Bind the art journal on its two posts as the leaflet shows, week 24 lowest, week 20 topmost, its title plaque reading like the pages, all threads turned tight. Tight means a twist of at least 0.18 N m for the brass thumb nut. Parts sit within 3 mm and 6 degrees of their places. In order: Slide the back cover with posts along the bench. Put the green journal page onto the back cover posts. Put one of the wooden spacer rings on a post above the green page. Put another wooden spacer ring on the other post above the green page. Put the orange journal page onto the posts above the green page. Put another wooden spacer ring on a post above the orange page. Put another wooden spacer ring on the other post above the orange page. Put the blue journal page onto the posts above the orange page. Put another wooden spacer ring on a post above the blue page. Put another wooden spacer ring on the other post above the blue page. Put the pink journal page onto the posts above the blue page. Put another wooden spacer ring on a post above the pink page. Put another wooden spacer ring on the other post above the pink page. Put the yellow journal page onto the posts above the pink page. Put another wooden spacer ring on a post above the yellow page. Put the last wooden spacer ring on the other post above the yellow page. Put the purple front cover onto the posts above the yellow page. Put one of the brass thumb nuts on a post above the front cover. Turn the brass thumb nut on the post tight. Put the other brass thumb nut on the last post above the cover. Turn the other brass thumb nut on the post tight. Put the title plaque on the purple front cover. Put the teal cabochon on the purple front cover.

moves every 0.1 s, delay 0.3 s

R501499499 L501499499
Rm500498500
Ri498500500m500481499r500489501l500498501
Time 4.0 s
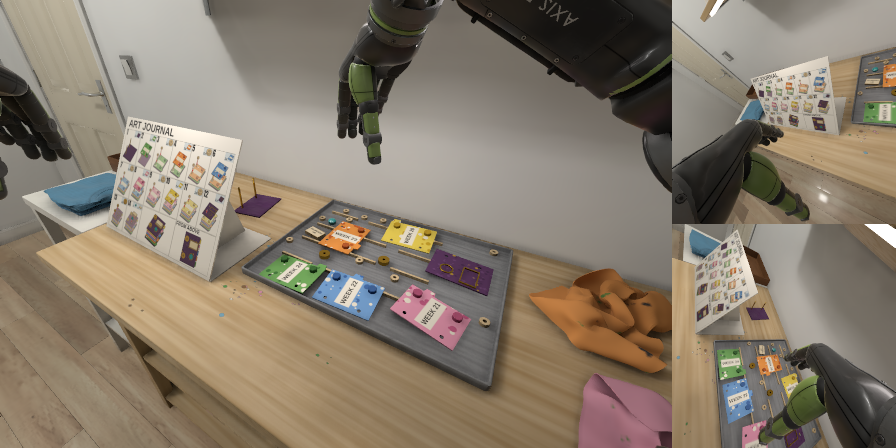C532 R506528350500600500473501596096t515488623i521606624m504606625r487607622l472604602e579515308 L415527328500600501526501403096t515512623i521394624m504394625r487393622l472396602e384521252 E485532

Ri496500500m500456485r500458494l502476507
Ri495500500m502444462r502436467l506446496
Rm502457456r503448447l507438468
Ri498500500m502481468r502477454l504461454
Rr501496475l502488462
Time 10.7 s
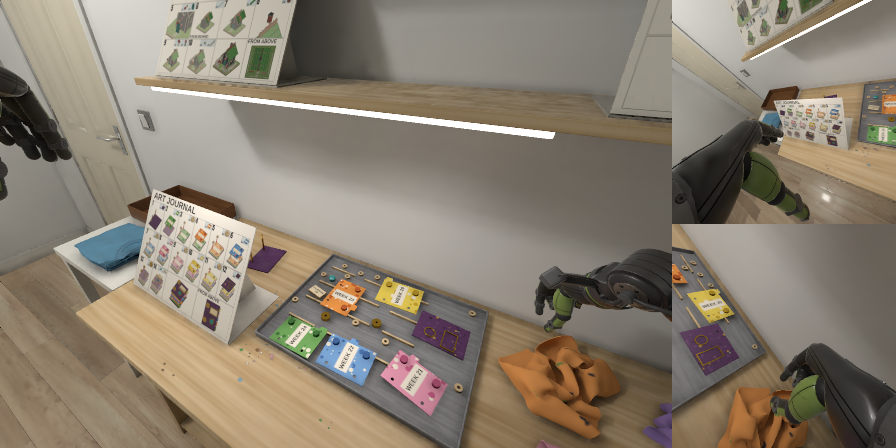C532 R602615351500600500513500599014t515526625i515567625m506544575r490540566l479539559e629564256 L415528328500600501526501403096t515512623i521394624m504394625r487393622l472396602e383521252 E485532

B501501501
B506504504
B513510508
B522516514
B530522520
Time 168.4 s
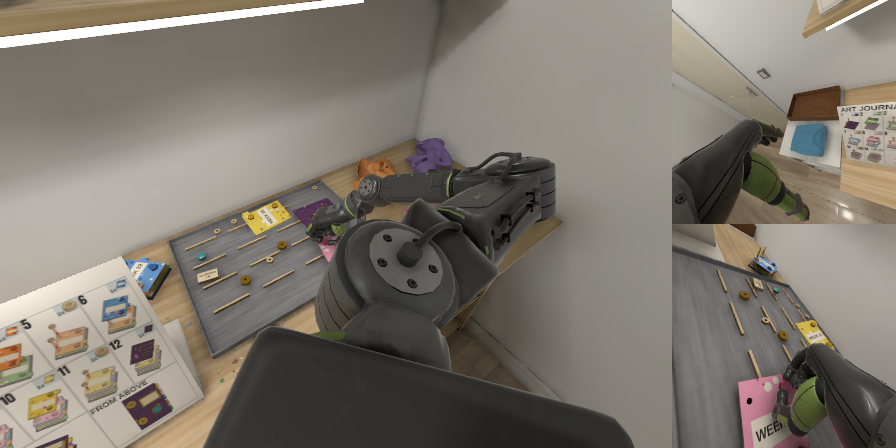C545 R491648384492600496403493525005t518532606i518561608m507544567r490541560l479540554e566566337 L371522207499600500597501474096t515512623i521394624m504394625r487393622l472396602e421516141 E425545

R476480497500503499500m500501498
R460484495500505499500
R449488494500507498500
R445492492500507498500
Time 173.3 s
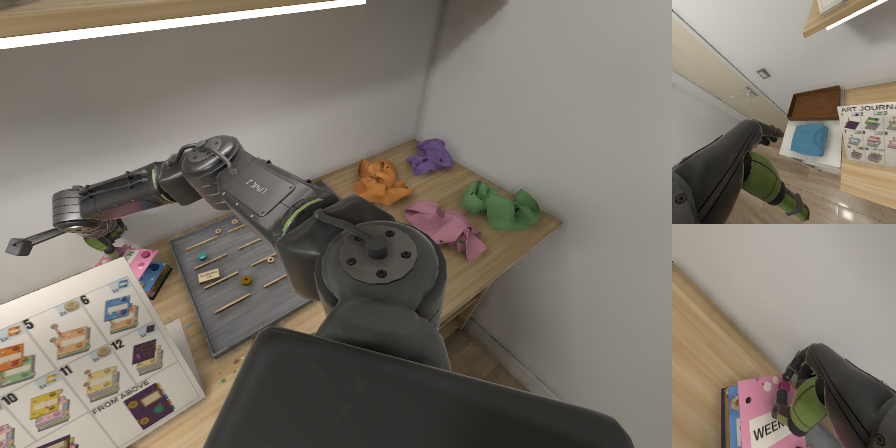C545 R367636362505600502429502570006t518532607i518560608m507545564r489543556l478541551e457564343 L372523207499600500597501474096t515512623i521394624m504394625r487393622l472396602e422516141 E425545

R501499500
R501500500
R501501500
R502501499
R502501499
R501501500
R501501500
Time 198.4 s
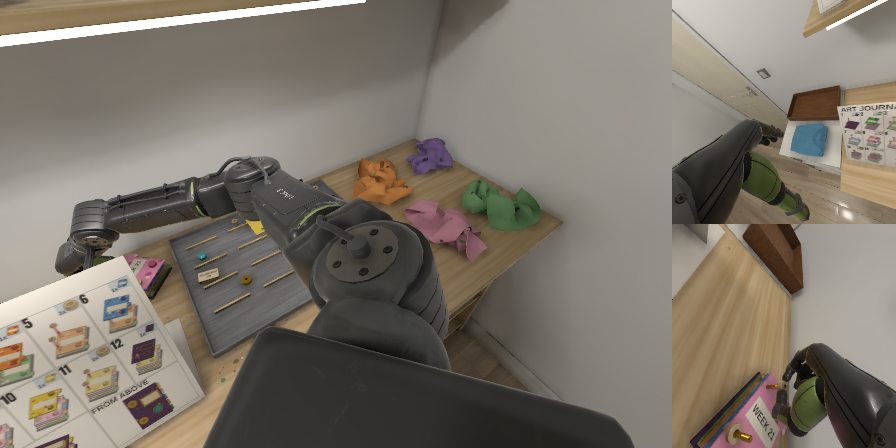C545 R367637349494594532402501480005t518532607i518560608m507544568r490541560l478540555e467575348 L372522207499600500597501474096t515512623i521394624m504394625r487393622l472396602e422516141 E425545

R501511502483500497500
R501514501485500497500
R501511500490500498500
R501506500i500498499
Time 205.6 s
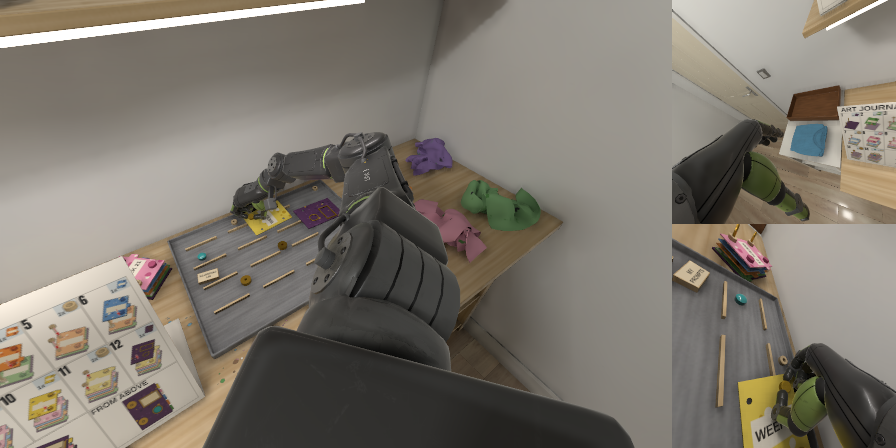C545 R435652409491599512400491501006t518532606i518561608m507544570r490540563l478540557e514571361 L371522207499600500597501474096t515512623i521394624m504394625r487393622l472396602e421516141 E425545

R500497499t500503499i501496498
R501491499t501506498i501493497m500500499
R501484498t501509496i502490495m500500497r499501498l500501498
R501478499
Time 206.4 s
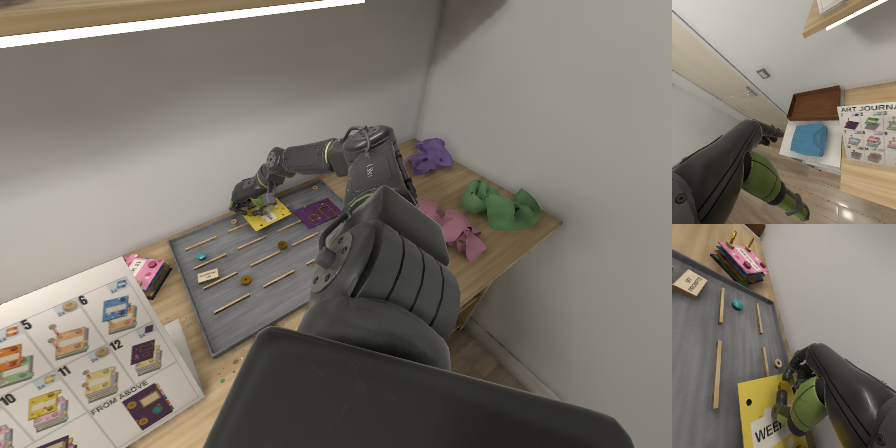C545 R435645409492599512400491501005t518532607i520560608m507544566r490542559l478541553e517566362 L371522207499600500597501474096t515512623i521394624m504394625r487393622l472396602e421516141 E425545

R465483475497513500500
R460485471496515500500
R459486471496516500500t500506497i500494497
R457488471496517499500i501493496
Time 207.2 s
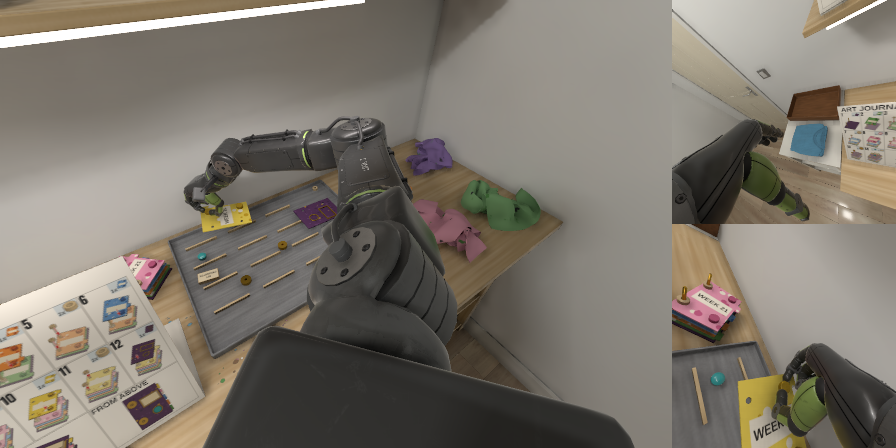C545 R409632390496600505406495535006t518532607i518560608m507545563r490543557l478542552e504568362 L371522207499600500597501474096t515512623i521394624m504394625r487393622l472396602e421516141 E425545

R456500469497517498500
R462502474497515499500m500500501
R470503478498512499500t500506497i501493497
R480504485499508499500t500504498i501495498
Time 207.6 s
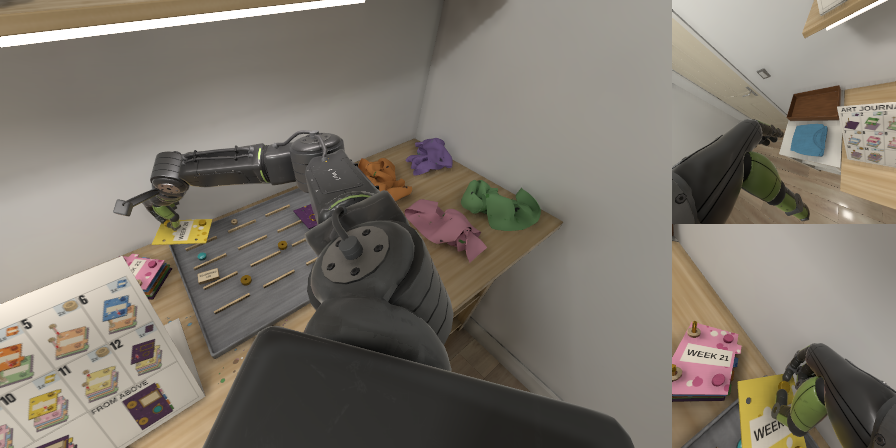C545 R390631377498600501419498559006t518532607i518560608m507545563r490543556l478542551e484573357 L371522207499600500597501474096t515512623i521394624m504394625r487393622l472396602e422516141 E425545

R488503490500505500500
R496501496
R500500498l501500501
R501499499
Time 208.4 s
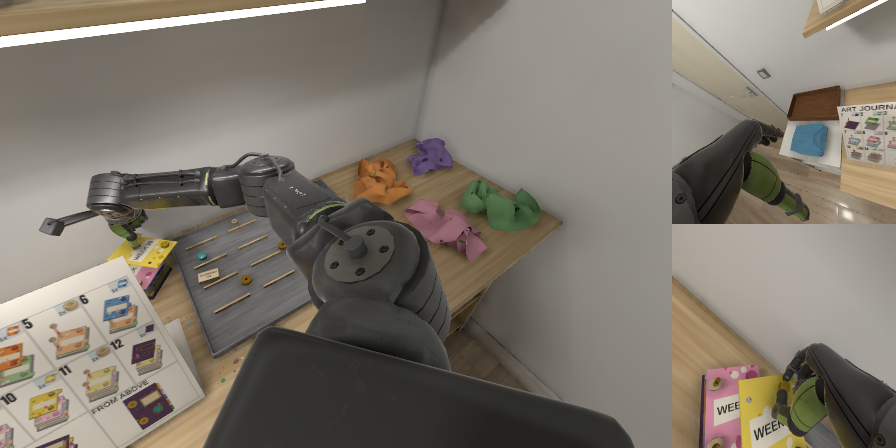C545 R377633368500600498430501572006t518532607i518560608m507545564r490543557l478542552e472576350 L371522207499600500597501474096t515512623i521394624m504394625r487393622l472396602e422516141 E425545

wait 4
R501499500
hold
hold
R497500496502500498500
R492500493504499496500
R488501490505499496500
R486501490505499497500
R486502490
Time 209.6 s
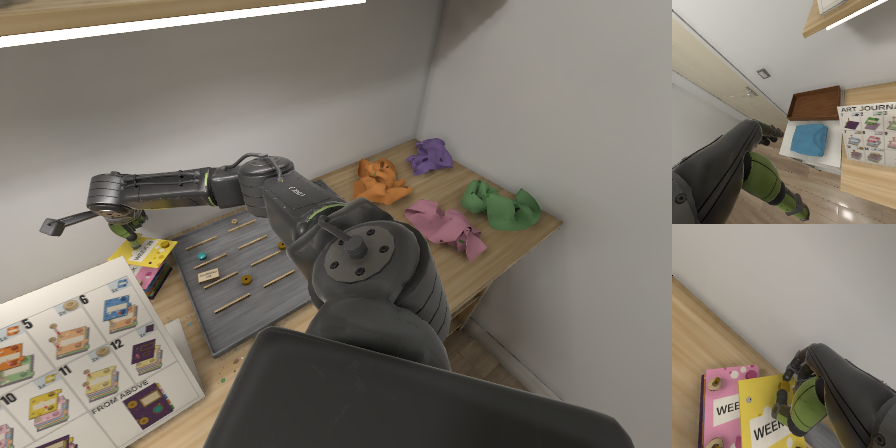C545 R376634368502600500430501571006t518532607i518560608m507545564r490543557l478542552e469576348 L371522207499600500597501474096t515512623i521394624m504394625r487393622l472396602e422516141 E425545

R488501491
R491501493
R494500495
hold
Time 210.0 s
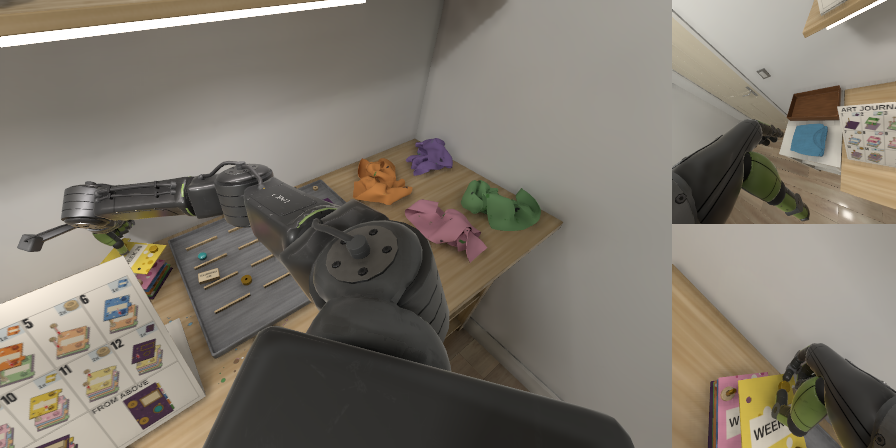C545 R370635364506600505429501570006t518532607i518560608m507545564r490543557l478542552e462576343 L372522207500600500597500474096t515512623i521394624m504394625r487393622l472396602e422516141 E425545

hold
hold
hold
hold
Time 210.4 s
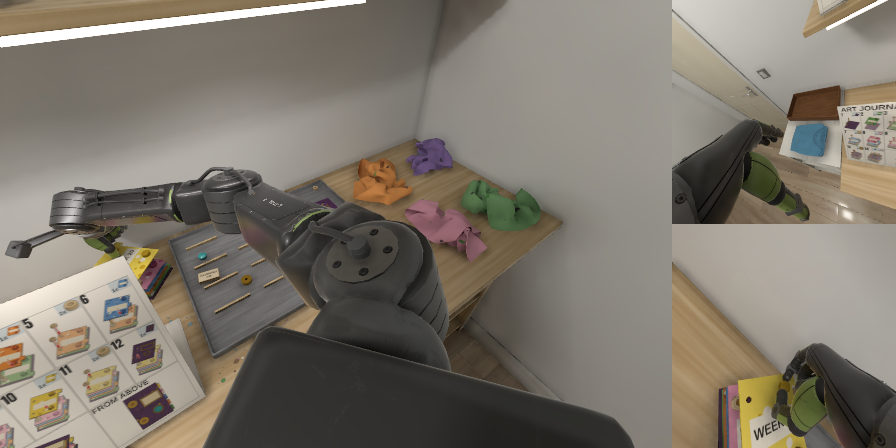C545 R368636362505600505429500570006t518532607i518560608m507545564r490543557l478542552e460577342 L372522207499600500597501474096t515512623i521394624m504394625r487393622l472396602e422516141 E425545

R501499499
R501500499
R501501499
R501501499
R501501499
R501502499
R501502499
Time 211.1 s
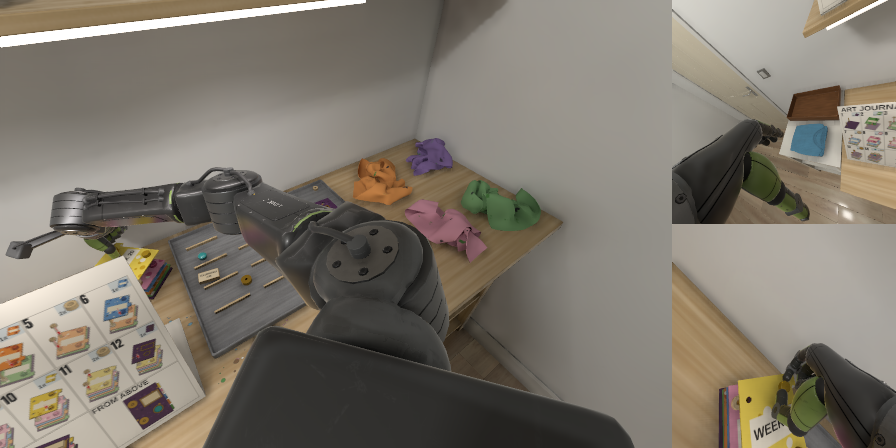C545 R368637362505600505429500570006t518532607i518560608m507545564r490543557l478542552e460577341 L372522207499600500597501474096t515512623i521394624m504394625r487393622l472396602e422516141 E425545

R502501500
R502500500
hold
hold
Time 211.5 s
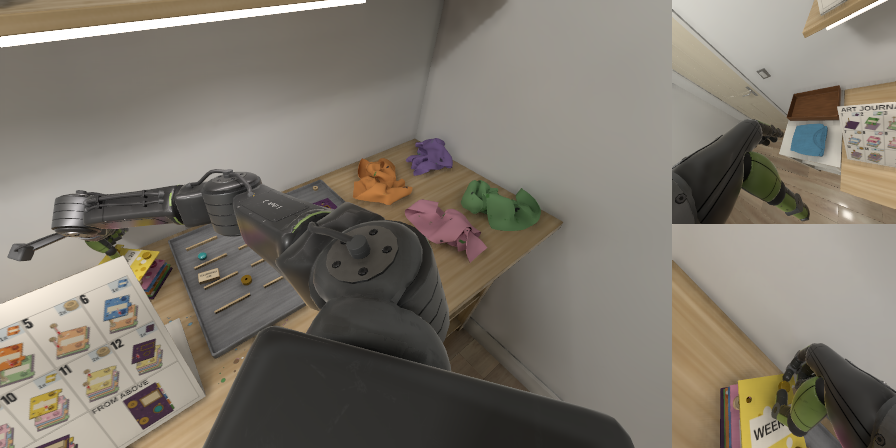C545 R368638362505600505429500570006t518532607i518560608m507545564r490543557l478542552e460578341 L372522207500600500597501474096t515512623i521394624m504394625r487393622l472396602e422516141 E425545

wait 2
R501501500
R501505500
R501508500
R501509500
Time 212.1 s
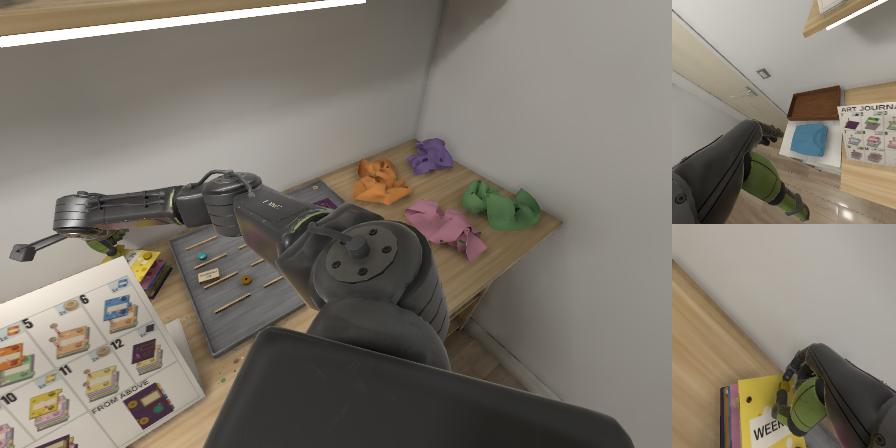C545 R368638362505600505429500571006t518532607i518560608m507545564r490543557l478542552e460578341 L372522207499600500597501474096t515512623i521394624m504394625r487393622l472396602e422516141 E425545

R501507500
R501504500t500503499i501496498
Rt500501499i500499499
Rt500499500i500501500
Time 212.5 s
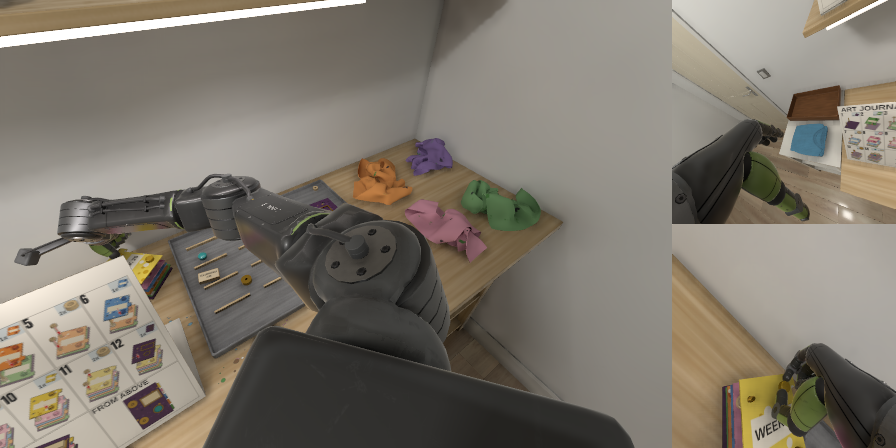C545 R368642362506600505429500570006t518532607i518560608m507545564r490543557l478542552e459579340 L372522207499600500597501474096t515512623i521394624m504394625r487393622l472396602e422516141 E425545

R501499499t500497500i500504500
Rt500495501i500505500
hold
Rt499499500m500499504r500498502l500499501
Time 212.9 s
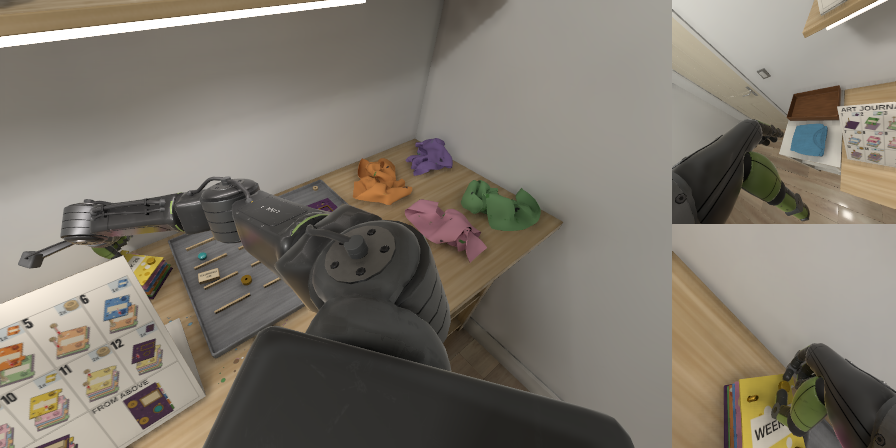C545 R368643363505600505429500571007t518531607i518562609m507545564r490543557l478542552e459580340 L372522207499600500597501474096t515512623i521394624m504394625r487393622l472396602e422516141 E425545

Rm500499507r500497504l501497503
Ri499500499m500499507r500498507l500499503
Rm499500506l501498504
Rm499500504r500500504l500499505
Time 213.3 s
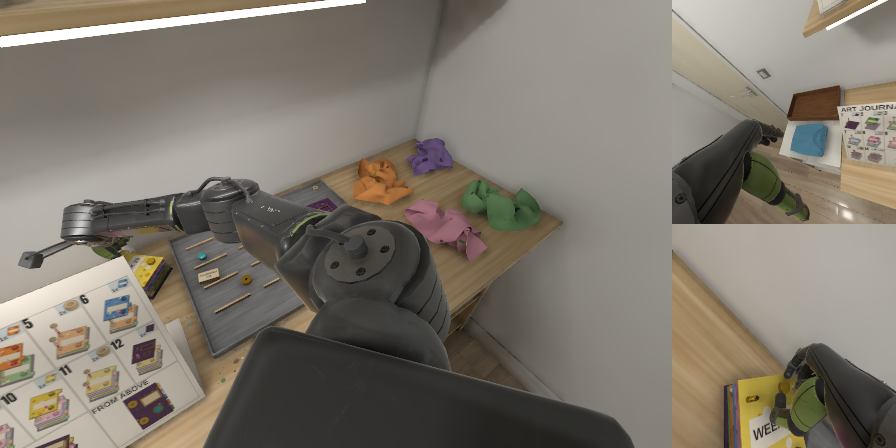C545 R368643362505600505429500571012t517528607i518566608m507544567r490541559l478541553e459580340 L372522207500600500597501474096t515512623i521394624m504394625r487393622l472396602e422516141 E425545

Rr500500502
Rr500500502l500500502
R501497500m500500501l500500501
R502487500
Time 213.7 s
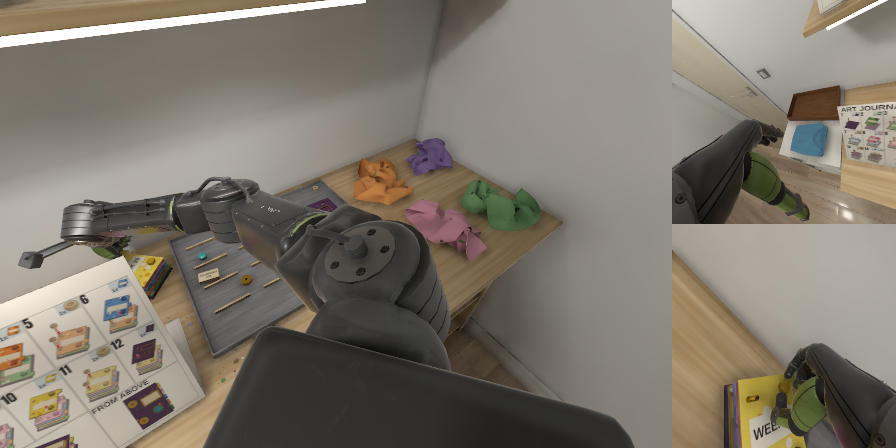C545 R368643362505600505429500571012t517528607i517566608m506543573r490540565l479539558e459580340 L372522207499600500597501474096t515512623i521394624m504394625r487393622l472396602e422516141 E425545

R503476500500499500500
R507472503500497500500t500503499i500497499m500500499e508488512
R513476508501493501500t500500499i500499500m500500501e516488518
R522485516502488501500t500503499i500497499m500500499
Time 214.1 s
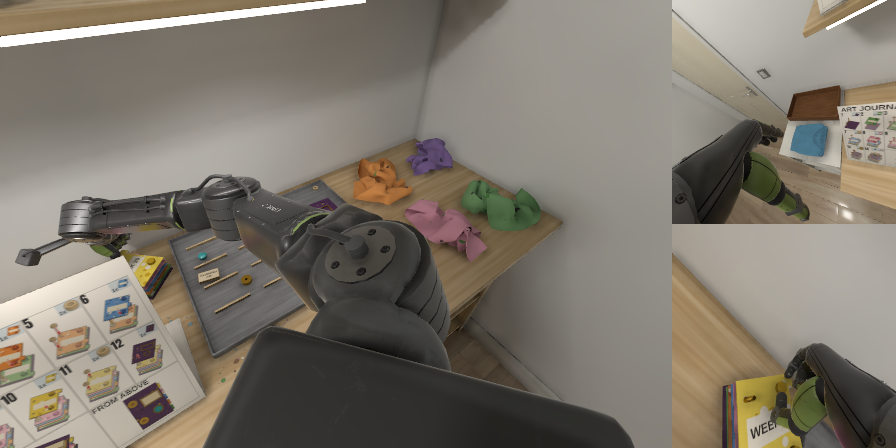C545 R368638363505600505429500570011t517528607i517566608m506543574r490540566l478539559e460578341 L372522207500600500597500474096t515512623i521394624m504394625r487393622l472396602e422516141 E425545

R530495522503483501500t500499500i500500501m500500501
R537504527504479501500
R540509529504477500500
R541510530504477500500
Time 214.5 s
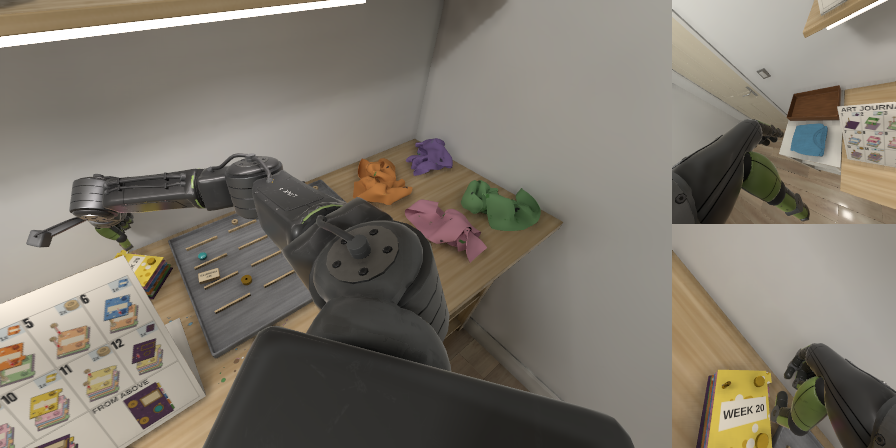C545 R376632369503600509418497557009t517530606i518564607m506543573r490540566l478539559e472574351 L372522207500600500597501474096t515512623i521394624m504394625r487393622l472396602e422516141 E425545

R541510529504476500500
R541510528505477500500
R540510528506478499500
R539509528506478498500
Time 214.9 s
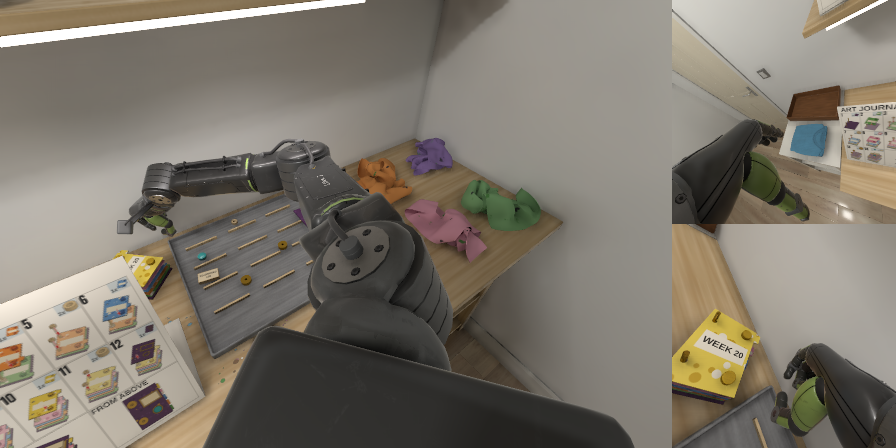C545 R393636382498599516403494525010t517529606i518565608m506543574r490540566l478539559e491572359 L371522207499600500597501474096t515512623i521394624m504394625r487393622l472396602e422516141 E425545

R538508528506478498500
R536509526506479498500
R534509524506480498500
R528509519505483498500
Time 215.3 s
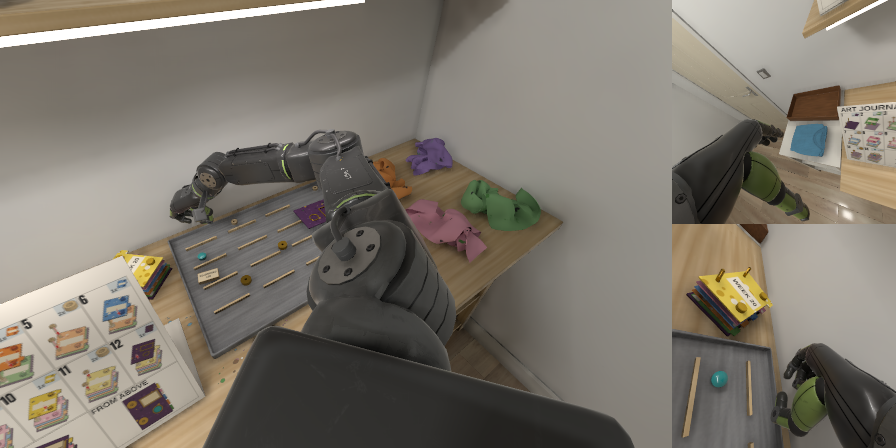C545 R409641395494597523400495493010t517529606i518565608m506543574r490540566l478539559e502570361 L371522207499600500597501474096t515512623i521394624m504394625r487393622l472396602e421516141 E425545

R522509515504487499500
R515508509503491499500
R510506505502494499500
R505503502
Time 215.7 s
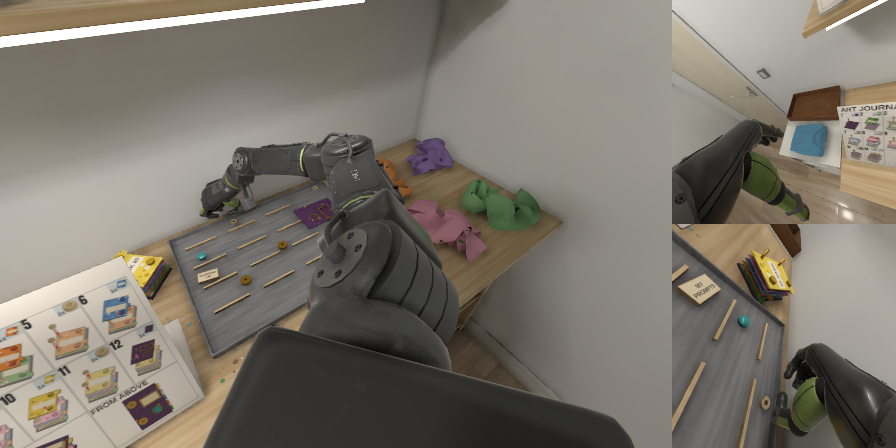C545 R421646405489595528405498469010t517529606i518565608m506543574r490540566l478539559e505573361 L371522207499600500597501474096t515512623i521394624m504394625r487393622l472396602e421516141 E425545

hold
hold
hold
hold
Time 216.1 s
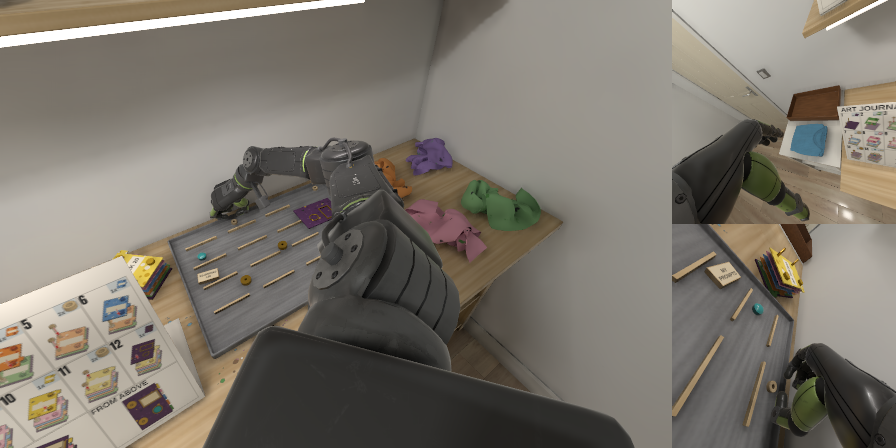C545 R423648407489595529407500464010t517529606i518565608m506543574r490540566l478539559e505575360 L371522207500600500597501474096t515512623i521394624m504394625r487393622l472396602e421516141 E425545

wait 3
R501503499
R501508499
R501511498
R500510498
R500507499
R501504499
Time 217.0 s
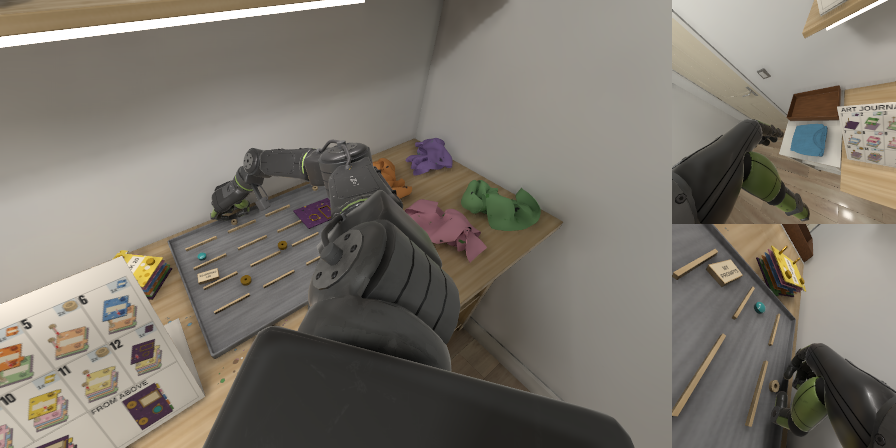C545 R423650407489595529407500464010t517529606i518565608m506543574r490540566l478539559e504576360 L371522207499600500597501474096t515512623i521394624m504394625r487393622l472396602e421516141 E425545

R501502499
hold
hold
hold
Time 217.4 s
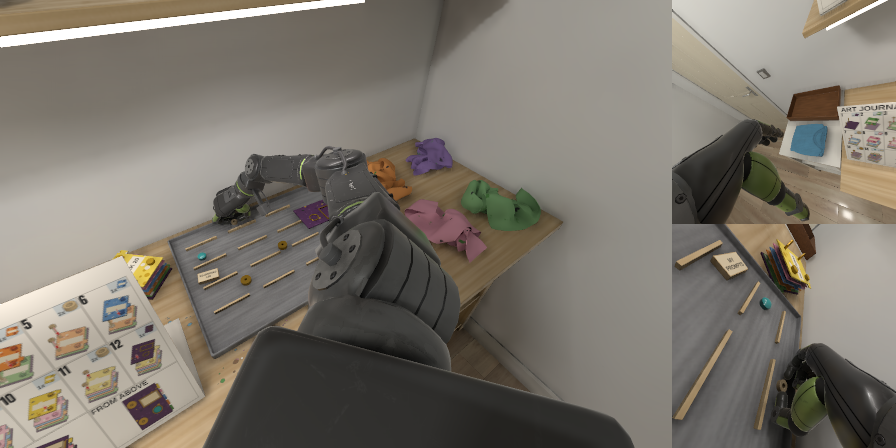C545 R423654407489595529407500464010t517529606i518565608m506543574r490540566l478539559e503578359 L371522207499600500597501474096t515512623i521394624m504394625r487393622l472396602e421516141 E425545

Rt500505500i500494499
hold
hold
Rt501500500i500499500
Rt501500499i501498499m500501499r500500499l501500499
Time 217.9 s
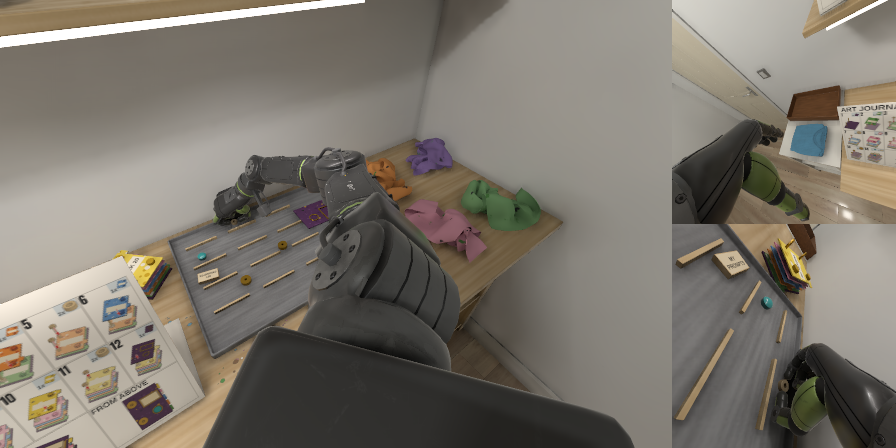C545 R423654407489595529407500464005t517532606i518561608m506543574r490540566l478539559e503578359 L371522207499600500597501474096t515512623i521394624m504394625r487393622l472396602e421516141 E425545

Rm500500497r500500497l501501498
Rt500502499i501496499l501500497
Rm500500497r500500497
Ri500497499m500500497r500500497l500500498
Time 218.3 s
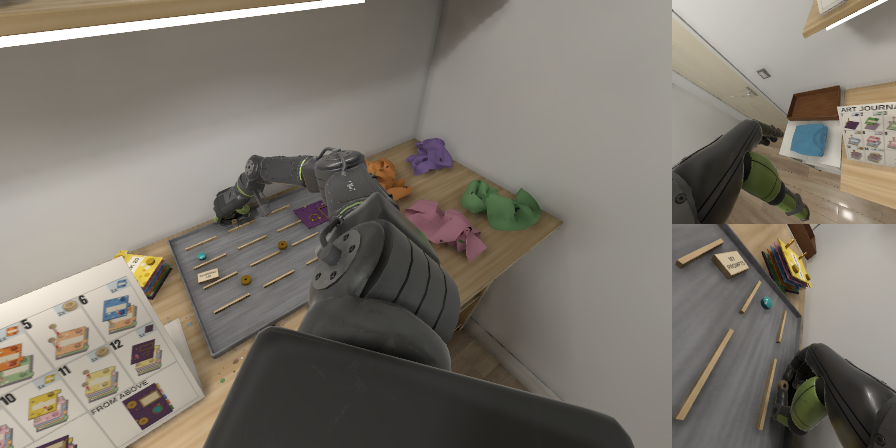C545 R423654407489595529407500464005t518532606i519560608m506544573r490540565l479539558e503578359 L371522207499600500597501474096t515512623i521394624m504394625r487393622l472396602e421516141 E425545

Rm500500497r500501498
Rr500501498l500501499
R501494498m500501498l500501499
R501484498
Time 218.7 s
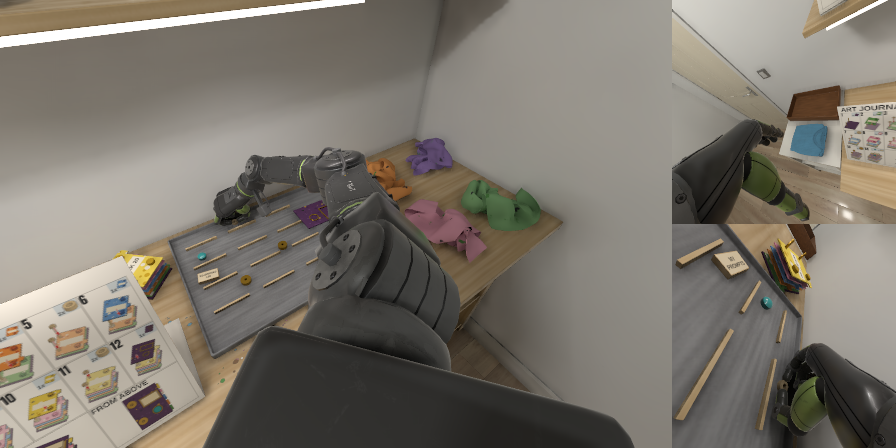C545 R423654407489595529407500464004t518532606i518560608m506543569r490540561l479539556e503578359 L371522207499600500597501474096t515512623i521394624m504394625r487393622l472396602e421516141 E425545

R498475495500499500500
R493471489e507482505
R486473478499498499500
R479476468499497499500
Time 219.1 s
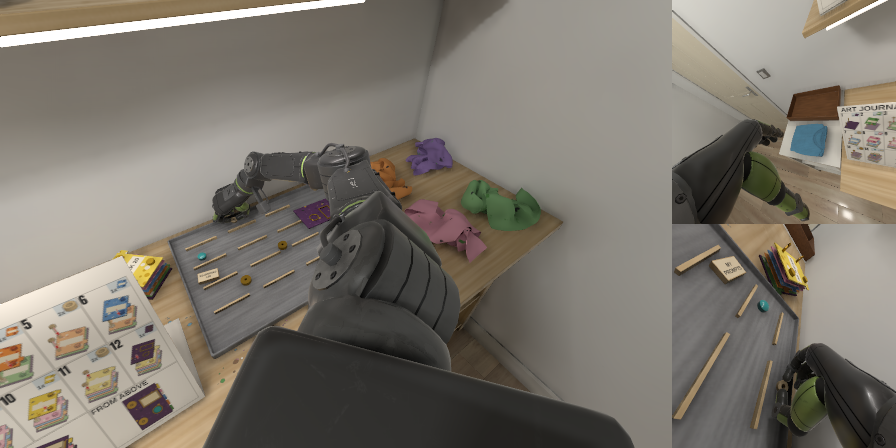C545 R423648406489595529407500464005t518532606i518560608m506544567r490541560l478540555e505575360 L371522207500600500597500474096t515512623i521394624m504394625r487393622l472396602e421516141 E425545

R474481460498497499500
R471483456498497499500
R469484455498496500500
R469485454498496500500
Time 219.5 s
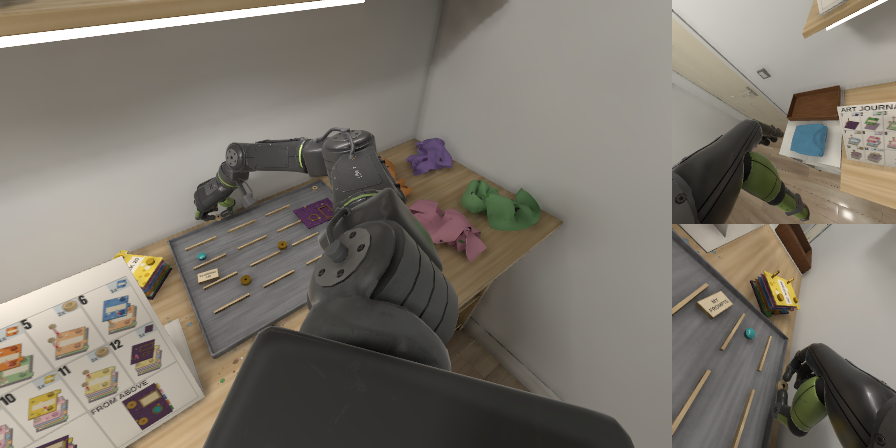C545 R414639394489596527408501460005t518532606i518560608m506544567r490541560l478540555e506570362 L371522207499600500597501474096t515512623i521394624m504394625r487393622l472396602e421516141 E425545

R470488454498496499500e479500498
R469492454498496499500
R469496454498496500500
R470499455499496500500
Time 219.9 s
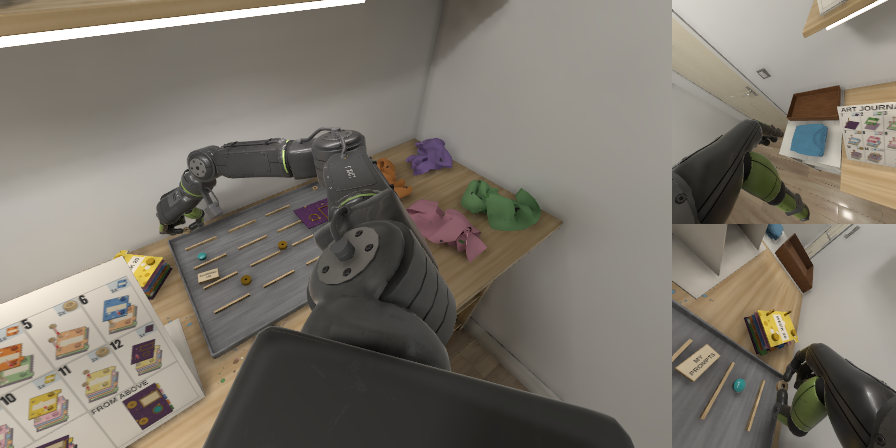C545 R401633374489597523411500455005t518532606i518560608m506544567r490541560l478540555e499570361 L371522207499600500597501474096t515512623i521394624m504394625r487393622l472396602e421516141 E425545

R473501460499497499500
R477501466499497500500
R484502475499498500500
R491502484499499500500
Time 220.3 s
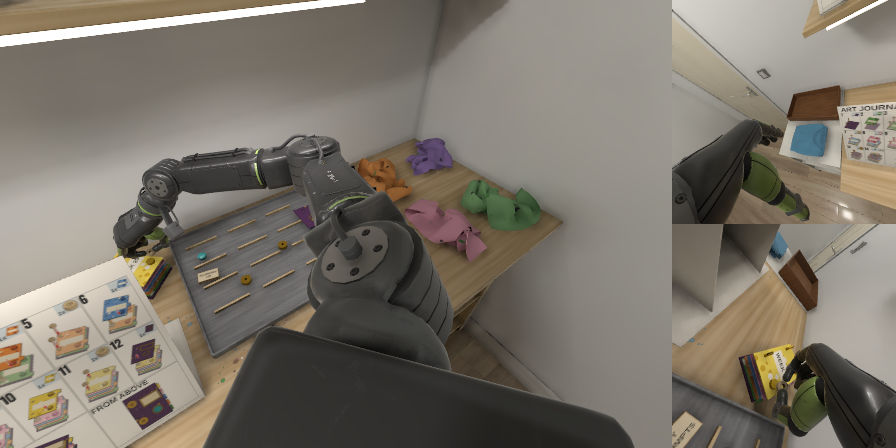C545 R388633356489597521413501450005t518532606i518560608m506544567r490541560l478540555e488572358 L371522207499600500597501474096t515512623i521394624m504394625r487393622l472396602e422516141 E425545

R496501492
R499499496
hold
hold
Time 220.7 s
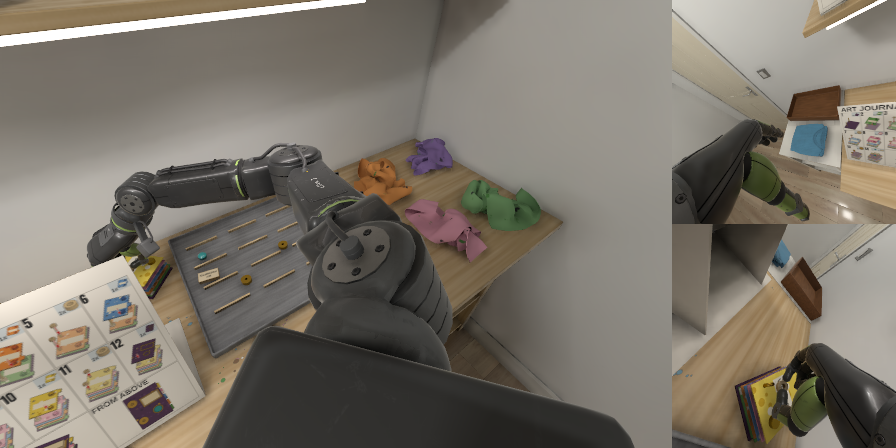C545 R383634348488597519414500448005t518532606i518560608m506544567r490541560l478540555e483574356 L371522207499600500597501474096t515512623i521394624m504394625r487393622l472396602e422516141 E425545

hold
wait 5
R501501499494500496500
R502502499488499492500
R502501498486499492500
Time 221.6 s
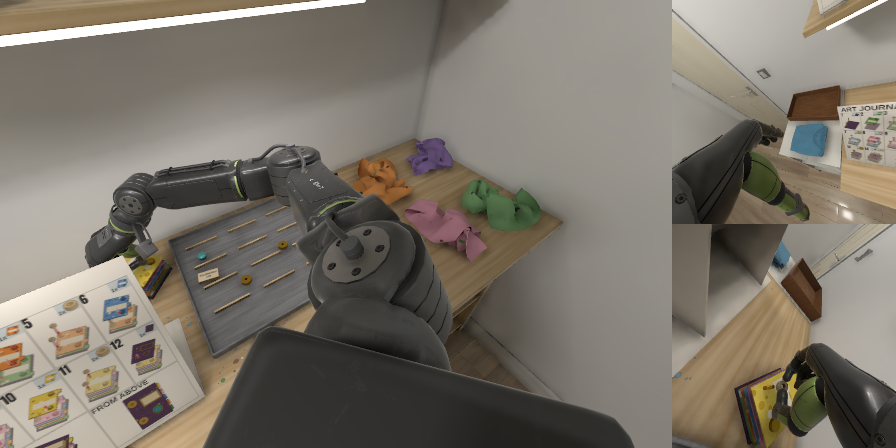C545 R383634348488597519414500448005t518532606i518560608m506544567r490541560l478540555e483574356 L371522207499600500597501474096t515512623i521394624m504394625r487393622l472396602e422516141 E425545

R502501498489500494500
R501501499494500496500
R501502499
R501502499
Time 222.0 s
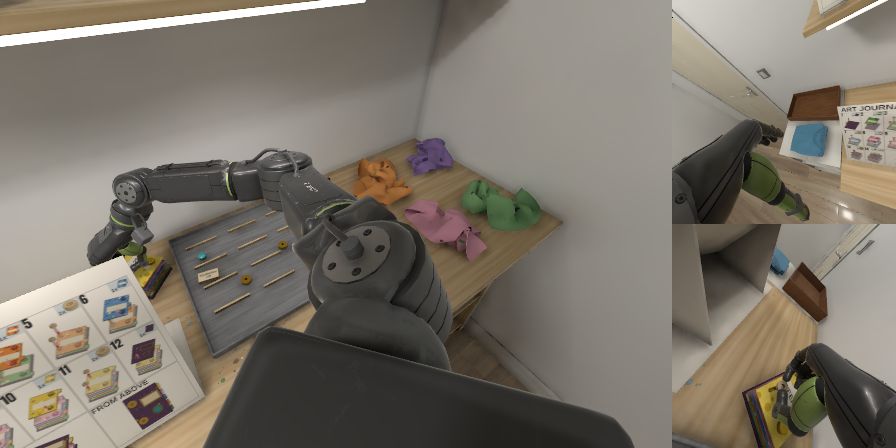C545 R384635347499600502415500448005t518532606i518560608m506544567r490541560l478540555e478576353 L371522207500600500597501474096t515512623i521394624m504394625r487393622l472396602e422516141 E425545

R501502499
R501503499
R501504499
hold
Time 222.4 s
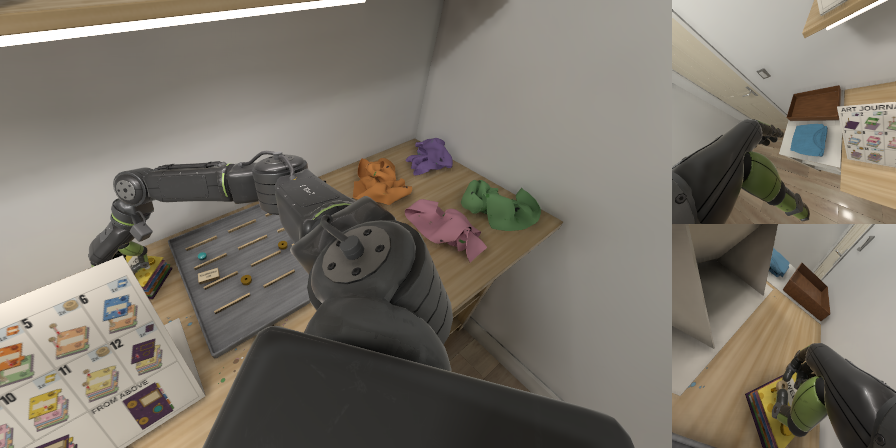C545 R384636347500600500415500448005t518533606i518560608m506544567r490541560l478540555e477577353 L371522207499600500597501474096t515512623i521394624m504394625r487393622l472396602e422516141 E425545

hold
hold
hold
hold
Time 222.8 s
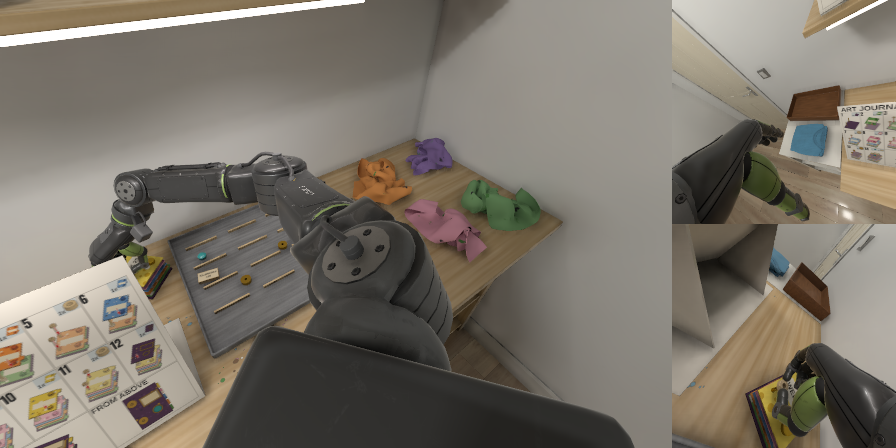C545 R384637347500600500415500448005t518533606i518560608m506544567r490541560l478540555e476577353 L371522207499600500597501474096t515512623i521394624m504394625r487393622l472396602e422516142 E425545

hold
R502498499
R502496499
R500494500
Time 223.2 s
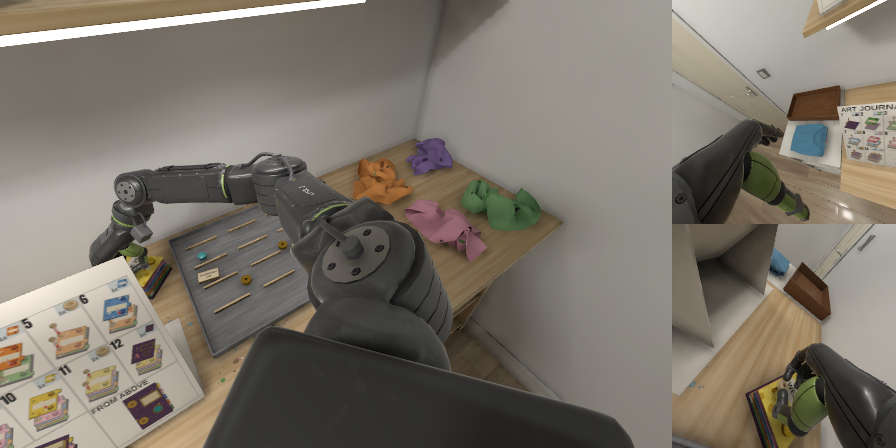C545 R384637347500600500415500448005t518533606i518560608m506544567r490541560l478540555e477577352 L371522207499600500597501474096t515512623i521394624m504394625r487393622l472396602e422516141 E425545

R499494501
R498494501
R497494501
R498495501
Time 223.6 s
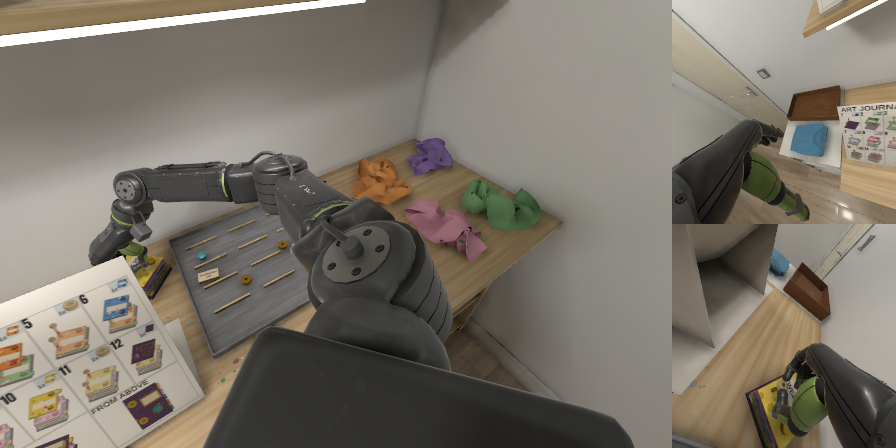C545 R384636347501600500415501448005t518533606i518560608m506544567r490541560l478540555e477576353 L371522207499600500597501474096t515512623i521394624m504394625r487393622l472396602e422516141 E425545

R499496501
hold
hold
hold
